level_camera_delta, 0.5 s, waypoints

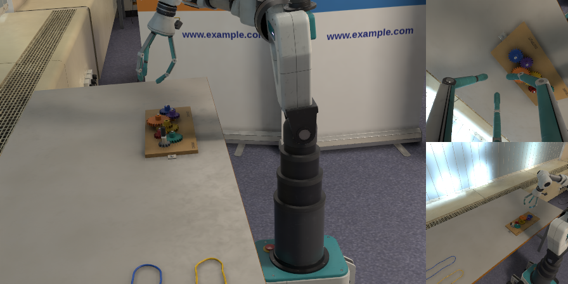R -232 570 1726, -34 94 -5, 41 10 -91, 51, tips 0 -32 200, 28 16 200, -28 16 200. Base. Camera 720, -2 42 91, 100 5 0

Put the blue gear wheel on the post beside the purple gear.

R497499499500500501501t500500500i500500500m500500500 B500500500
